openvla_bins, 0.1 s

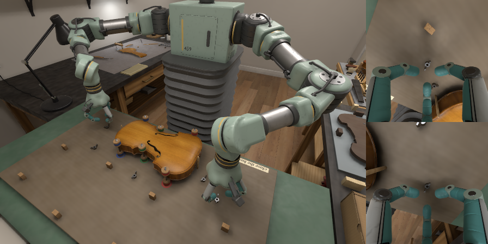R -363 -12 832, 1 79 62, -80 -37 47, 35, tips 0 -25 133, 22 13 132, -22 13 132. L 109 213 545, 0 78 62, -77 40 -50, 35, tips 0 25 133, 22 -12 133, -22 -13 133. Base. Camera 1392, 0 -78 -62

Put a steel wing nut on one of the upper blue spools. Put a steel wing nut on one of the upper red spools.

128 130 130 128 128 128 64 128 128 128 128 128 128 128 128 128 129 131 130 128 128 128 62 128 128 128 128 128 128 128 128 128 128 128 128
